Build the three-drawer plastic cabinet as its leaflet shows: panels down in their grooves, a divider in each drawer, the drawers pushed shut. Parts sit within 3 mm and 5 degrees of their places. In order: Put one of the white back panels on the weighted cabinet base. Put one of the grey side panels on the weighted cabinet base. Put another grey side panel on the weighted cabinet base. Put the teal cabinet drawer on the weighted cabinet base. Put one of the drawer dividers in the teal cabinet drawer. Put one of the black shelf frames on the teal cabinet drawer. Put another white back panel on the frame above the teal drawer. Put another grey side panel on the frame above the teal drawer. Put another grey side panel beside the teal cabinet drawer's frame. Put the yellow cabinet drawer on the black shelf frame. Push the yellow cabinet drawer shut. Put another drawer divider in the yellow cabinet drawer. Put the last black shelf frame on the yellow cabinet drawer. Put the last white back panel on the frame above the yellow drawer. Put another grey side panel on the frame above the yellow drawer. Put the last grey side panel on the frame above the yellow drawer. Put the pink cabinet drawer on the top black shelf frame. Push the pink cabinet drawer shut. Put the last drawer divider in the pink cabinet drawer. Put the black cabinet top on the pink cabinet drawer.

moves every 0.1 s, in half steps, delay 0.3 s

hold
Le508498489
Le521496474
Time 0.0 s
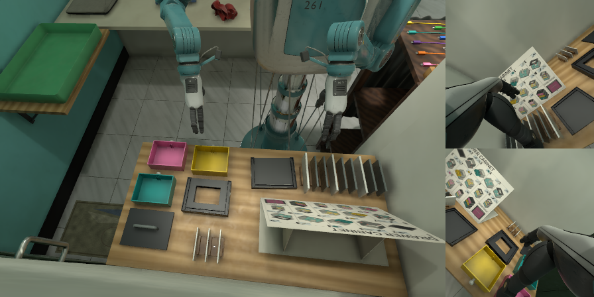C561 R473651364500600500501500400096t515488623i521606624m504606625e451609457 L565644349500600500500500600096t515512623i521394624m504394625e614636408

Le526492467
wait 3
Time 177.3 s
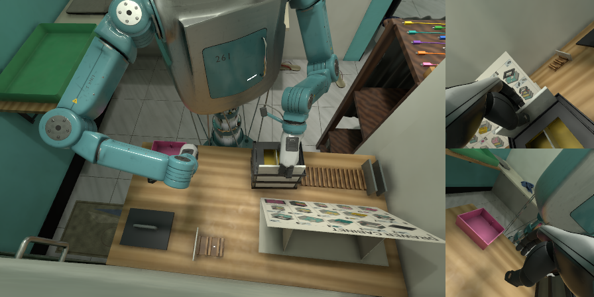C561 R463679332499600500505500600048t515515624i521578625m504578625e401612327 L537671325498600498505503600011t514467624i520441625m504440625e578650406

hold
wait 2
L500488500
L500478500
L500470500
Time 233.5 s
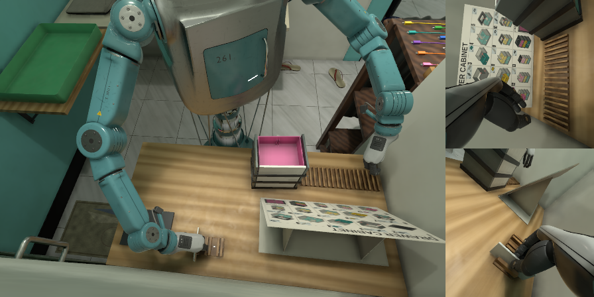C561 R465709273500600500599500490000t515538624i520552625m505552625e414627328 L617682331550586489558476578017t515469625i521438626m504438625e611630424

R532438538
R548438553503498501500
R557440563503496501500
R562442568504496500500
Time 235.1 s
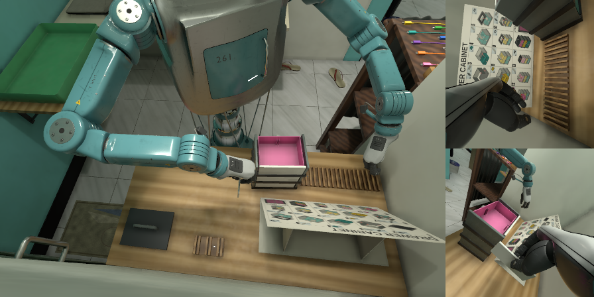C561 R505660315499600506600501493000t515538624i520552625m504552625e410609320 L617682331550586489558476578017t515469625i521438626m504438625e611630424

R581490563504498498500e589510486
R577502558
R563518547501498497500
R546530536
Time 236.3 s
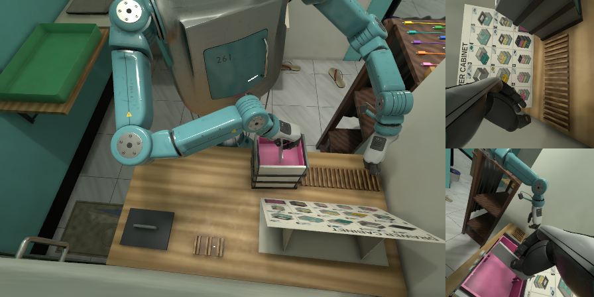C561 R537660340501600509600500495000t515538624i521552625m504552625e442618317 L617682331550586489558476578017t515469625i521438626m504438625e611630424

R502506499499494494500
R504510500497494490500
R504510498
R502510499499498498500
R500508496
R499506494
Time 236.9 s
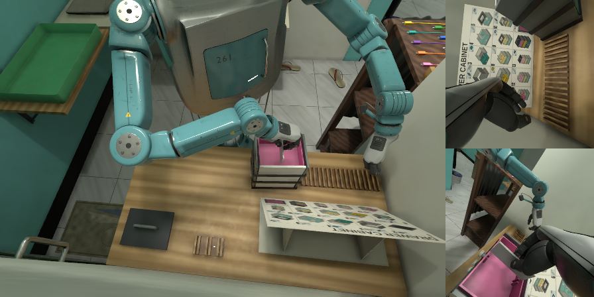C561 R537661340504600508600496498000t515538624i521552625m504552625e441619317 L617682331550586489558476578017t515469625i521438626m504438625e611630424

R499506498494500501500
R500508504488500499500
R501508506487500500500t500515494i499492497
R501508506489500501500
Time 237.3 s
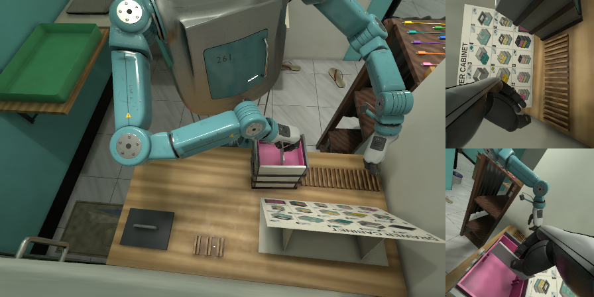C561 R537663339505600508600495499000t515538624i521552625m504552625e441620318 L617682331550586489558476578017t515469625i521438626m504438625e611630424

R500508504
R501508502497500499500
R500504500
R500502500
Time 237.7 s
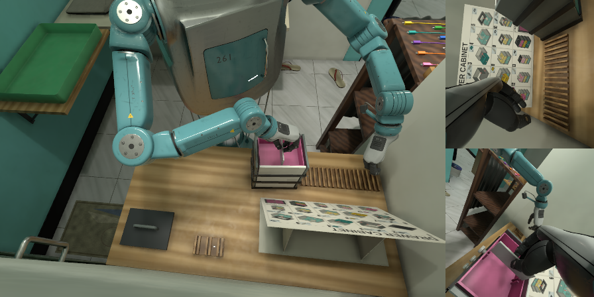C561 R538664340505600500600495499000t515539624i521553625m504552625e442621318 L617682331550586489558476578017t515469625i521438626m504438625e611630424

hold
hold
hold
hold
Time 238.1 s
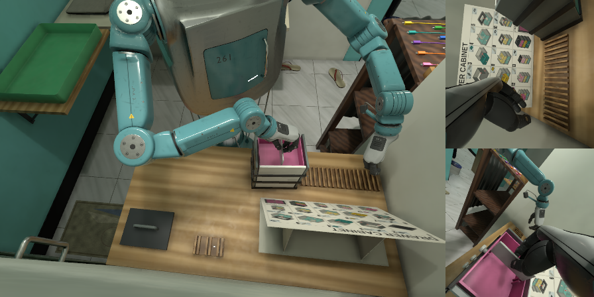C561 R538665340505600499600495499000t515539624i520553625m504552625e442622319 L617682331550586489558476578017t515469625i521438626m504438625e611630424

R497502499499498498500
R497504499501496497500
R498508501
R500512500
R500512500
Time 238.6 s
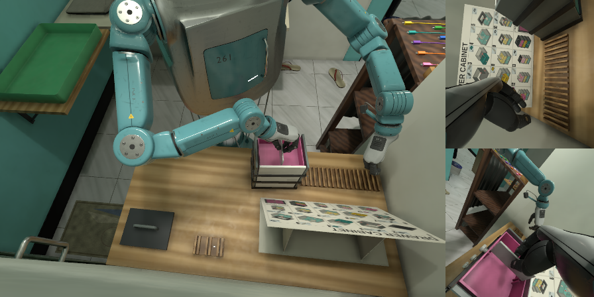C561 R537666340506600499600494500000t515539624i520553625m504552625e441622319 L617682331550586489558476578017t515469625i521438626m504438625e611630424

R500512500
R500512500
R500512500
R500512500
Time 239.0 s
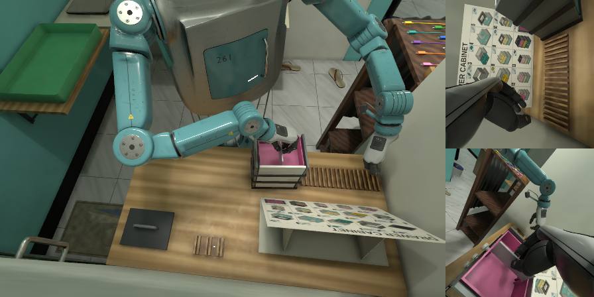C561 R537668340506600499600494501000t515539624i520553625m504552625e440623319 L617682331550586489558476578017t515469625i521438626m504438625e611630424

R500512500
R499512498
R499512498
R500512500
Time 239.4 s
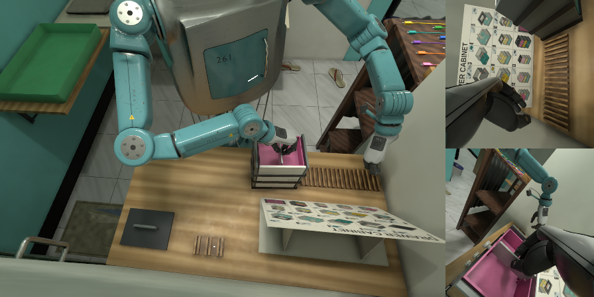C561 R537671340506600499600494501000t515539624i520553625m504552625e440624320 L617682331550586489558476578017t515469625i521438626m504438625e611630424

R500512500
R500512500
R500510500
R500506500
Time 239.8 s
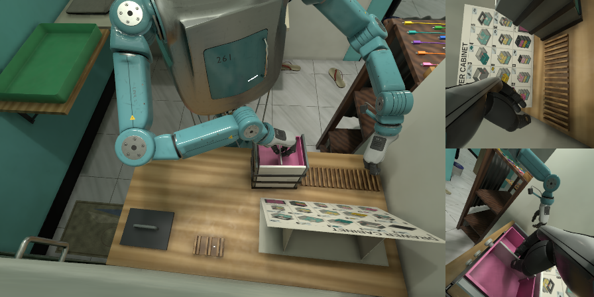C561 R537673340506600499600494501000t515539624i520553625m504552625e440625321 L617682331550586489558476578017t515469625i521438626m504438625e611630424

R500504500
hold
hold
Rt500508497i500495498m501497499
Rt500501500i500499500m500499500
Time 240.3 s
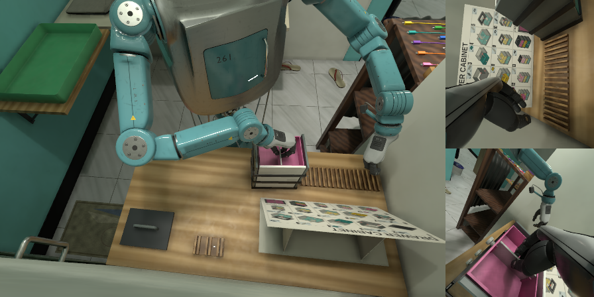C561 R537675340507600499600493501000t515539624i520553625m504552625e440626321 L617682331550586489558476578017t515469625i521438626m504438625e611630424

R499502498t500499500i500501500m500501500
Rt500499500i500502500m500502500
Rt500498500i500502500m500503500
R500502500t500498500i500503500m500503500
Rt500495500i500505500m500506500
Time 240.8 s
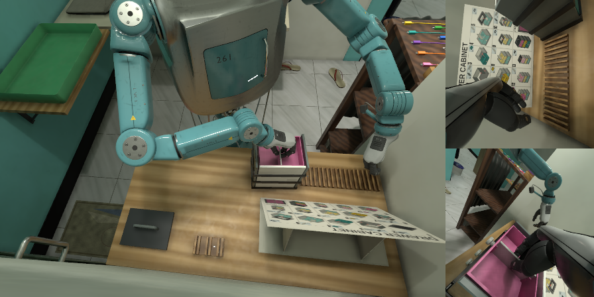C561 R537675340507600499600493501001t515537624i521554625m504553626e440626321 L617682331550586489558476578017t515469625i521438626m504438625e611630424

Rt500497500i500505500
Rm500504500
hold
hold
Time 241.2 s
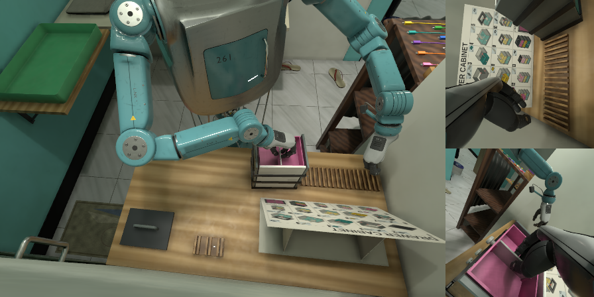C561 R537675340506600499600494501007t515535624i521557625m504557625e440626321 L617682331550586489558476578017t515469625i521438626m504438625e611630424

hold
R500488500
R500476500
R500470500
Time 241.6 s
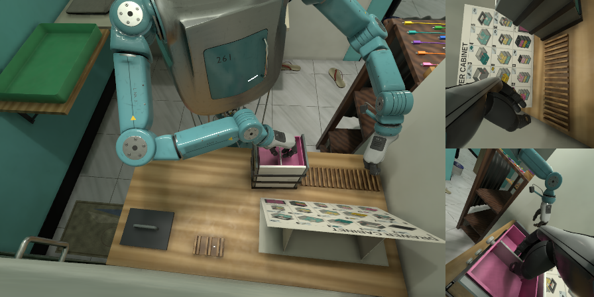C561 R537675340506600499600494501013t515533624i521560625m504561625e440626321 L617682331550586489558476578017t515469625i521438626m504438625e611630424

R499468498e501480488
R494462492500506500500e497476488
R484458481502514504500t500497500i500503500m500503500
R467460465502522508500t500494500i500507500m500507500
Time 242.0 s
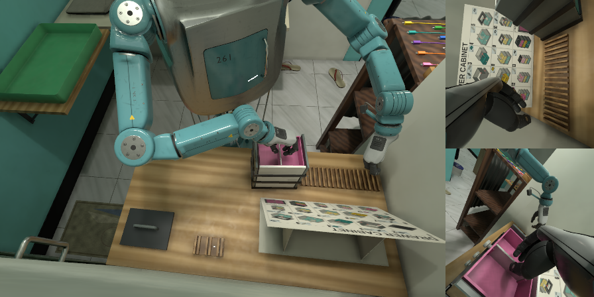C561 R537670340507600499600493501013t515533624i521560625m504561625e440624320 L617682331550586489558476578017t515469625i521438626m504438625e611630424

R451468448503528510500
R434480436504532509500
R421492429504534509500
R417506429504536509500
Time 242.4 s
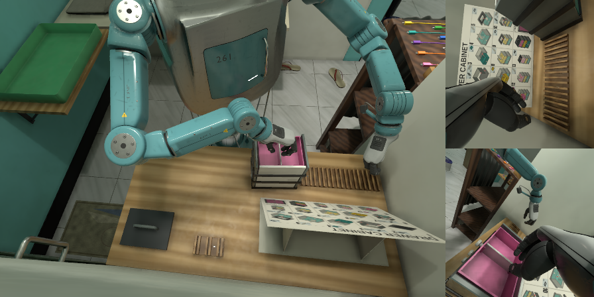C561 R532662335503600499599497489021t515529624i521565625m504565625e438619318 L617682331550586489558476578017t515469625i521438626m504438625e611630424

R415516434504536509500
R411524441505536506500
R409530444504538503500e421486525
R407536449503538501500
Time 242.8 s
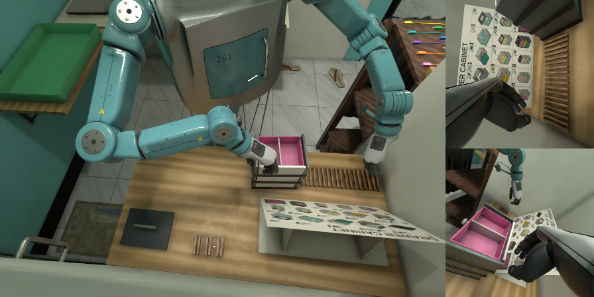C561 R515661320497600503593504464026t515527624i521567625m504568625e424615318 L617682331550586489558476578017t515469625i521438626m504438625e611630424

R407540454503538501500
R407544458500538500500
R407544463500538500500
R404546466499536498500
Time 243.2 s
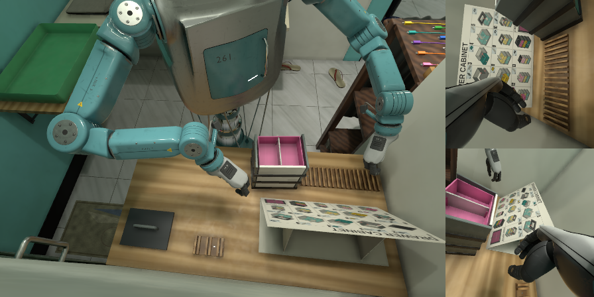C561 R496668309497600507580507440026t515527624i521567625m504568625e407613323 L617682331550586489558476578017t515469625i521438626m504438625e611630424

R402546467499538498500
R401544470499538498500
R402542472497538499500
R398540472496538500500
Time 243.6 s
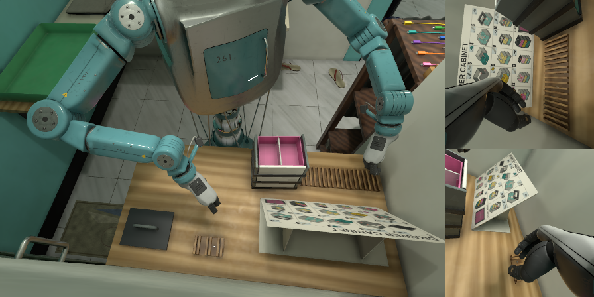C561 R476677302500600508561506421026t515527624i521567625m504568625e393611332 L617682331550586489558476578017t515469625i521438626m504438625e611630424

R396538473496536502500
R396534473496536502500
R397532474496538502500
R397532474496538502500
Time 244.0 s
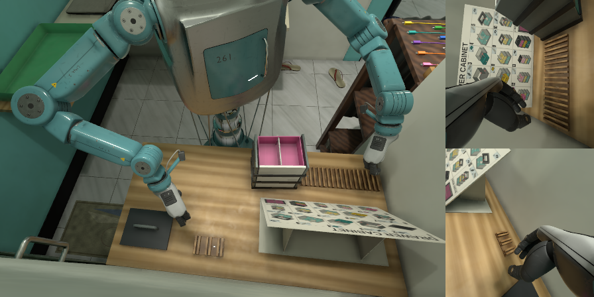C561 R454686295502600505536504407026t515527624i521567625m504568625e383607340 L617682331550586489558476578017t515469625i521438626m504438625e611630424

R399532475495538503500
R414534479495534504500
R432538484497530504500
R460538490499522503500e508514494
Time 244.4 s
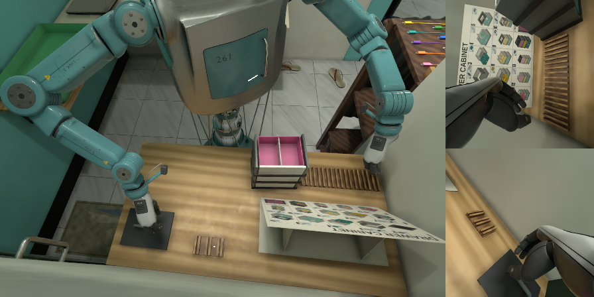C561 R432693290502600502510502400026t515527624i521567625m504568625e378602345 L617682331550586489558476578017t515469625i521438626m504438625e611630424

R480534496499512503500
R495520498500506500500
R498508501500502500500
hold
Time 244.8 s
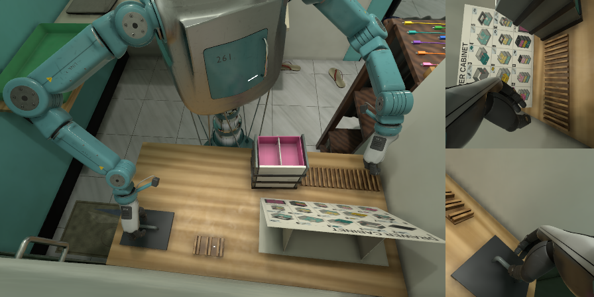C561 R420700287501600500490500400026t515527624i521567625m504568625e378604346 L617682331550586489558476578017t515469625i521438626m504438625e611630424

hold
hold
R495510503
R487520506500502500500
R489524505
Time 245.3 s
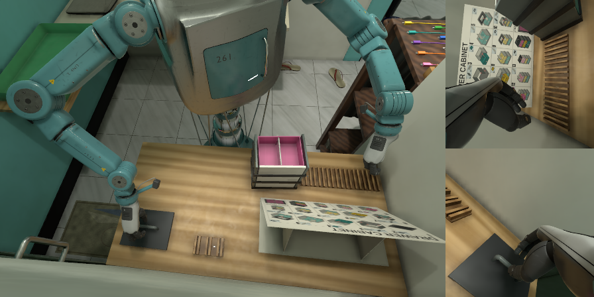C561 R419702287501600500489500401026t515527624i521567625m504568625e379605346 L617682331550586489558476578017t515469625i521438626m504438625e611630424

R495524503t501503500i500498500m500497500
R498522501t501505500i500496500m500495500
R500518500i500496500m500495500
R500510500t500504500i500495500m500494500
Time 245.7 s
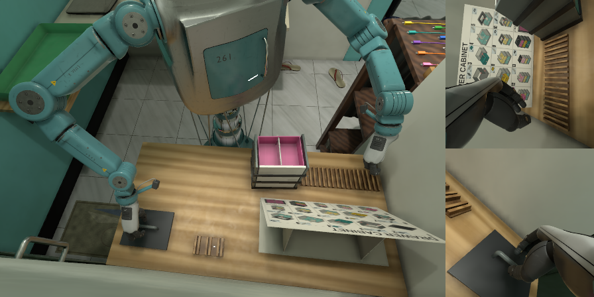C561 R418705288501600500488500401026t515527624i521567625m504568625e380607346 L617682331550586489558476578017t515469625i521438626m504438625e611630424

Rt500504500i500495500m500494500
Ri500495500m500494500
Rt500504500i500495500m500494500
Rt500504500i500495500m500499499
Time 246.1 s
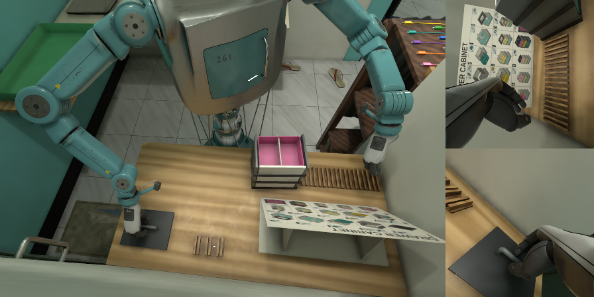C561 R418709288501600500488500401016t515532624i521563625m504562626e381609346 L617682331550586489558476578017t515469625i521438626m504438625e611630424

Rt500499500i500495500
Rt500501500i500498500m500498499
Rt500505498i500497498m501496499
Rt501511497i500495498m501495499
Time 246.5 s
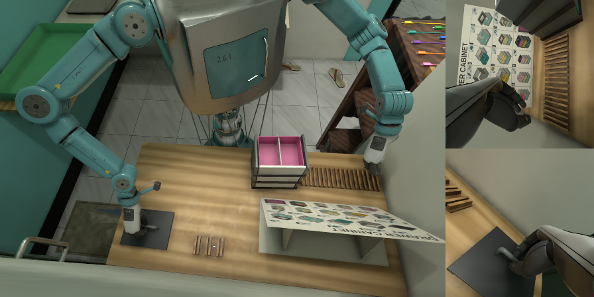C561 R417709288501600500488500401008t515535625i521558626m504557626e381609346 L617682331550586489558476578017t515469625i521438626m504438625e611630424

Rt501514495i500493497m501495498
Rt501513496m500495498
R500494500
R500484500
R500474500
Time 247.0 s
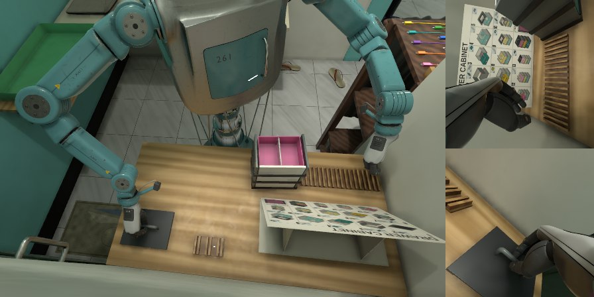C561 R417709288500600500488500401006t516535624i521556625m505556625e381609346 L617682331550586489558476578017t515469625i521438626m504438625e611630424

R502468499
R507464501
R516464506
R533474513
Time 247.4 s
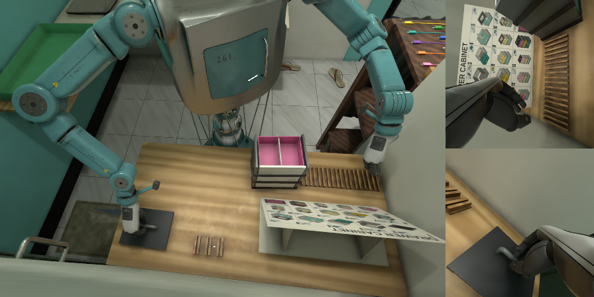C561 R417706288500600500488500401005t516536624i521556625m504556625e380607346 L617682331550586489558476578017t515469625i521438626m504438625e611630424

R549486519503498501500
R559490525
R559482529500500500500
R551476528
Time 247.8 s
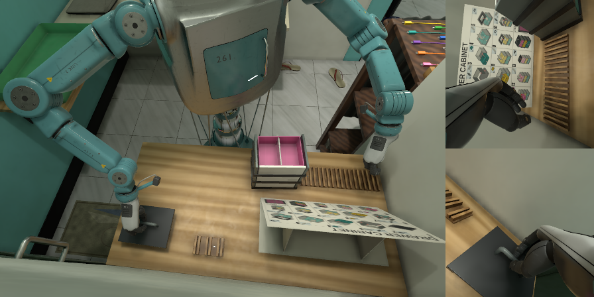C561 R421700289500600500488500401005t516536624i521556625m504556625e378604346 L617682331550586489558476578017t515469625i521438626m504438625e611630424

R538476519
R522484509
R509492505
R504498503
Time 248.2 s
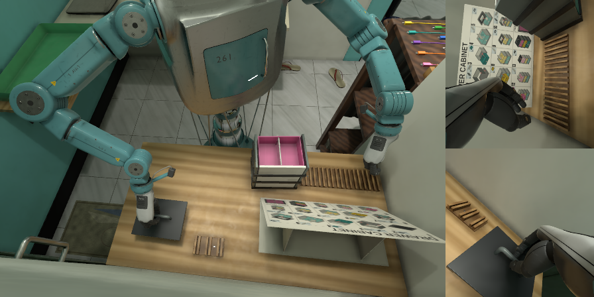C561 R433696295500600500489500401005t516536624i521556625m504556625e380607345 L617682331550586489558476578017t515469625i521438626m504438625e611630424

R500500500
hold
hold
hold
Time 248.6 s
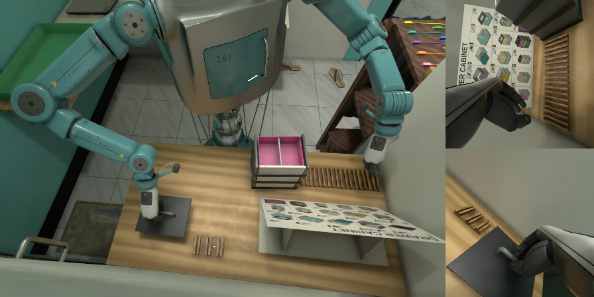C561 R436694296500600501489501401005t516536624i521556625m504556625e381607345 L617682331550586489558476578017t515469625i521438626m504438625e611630424

B496502496
B486507485
B473514470
B462520457
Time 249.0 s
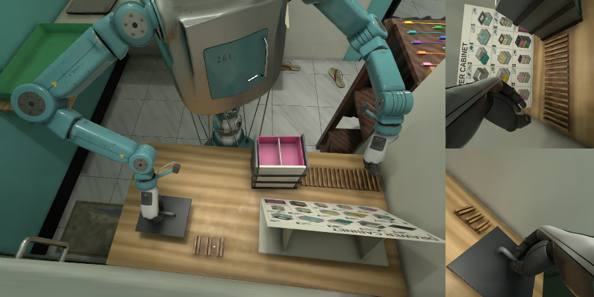C561 R436694296500600501489501401005t516536624i521556625m504556625e381607345 L617682331550586489558476578017t515469625i521438626m504438625e611630424

B454524449
B452526447
B455524450
B462520458
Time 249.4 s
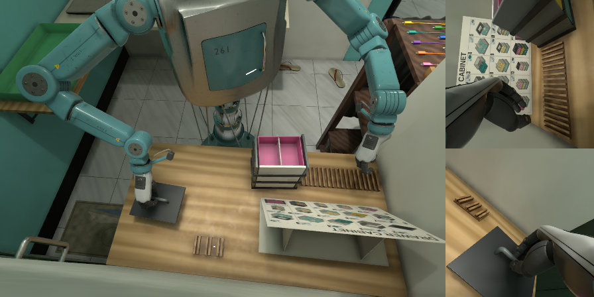C561 R426694313500600501480501402005t516536624i521556625m504556625e376607366 L610682332549586485564476573017t515469625i521438626m504438625e612630426

B473514470
Rm500494497 B487507485
hold
hold
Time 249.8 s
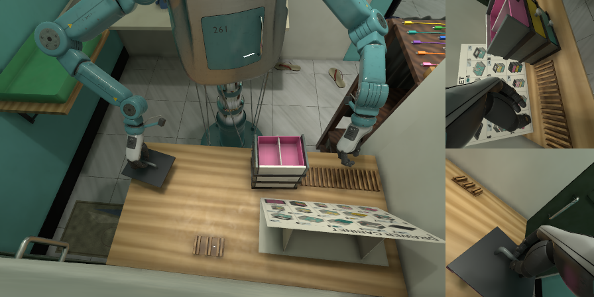C561 R414694347500600500466500406005t516536624i521556625m504556625e371607407 L598682338546586478574476563017t515469625i521438626m504438625e614630430

hold
hold
hold
hold
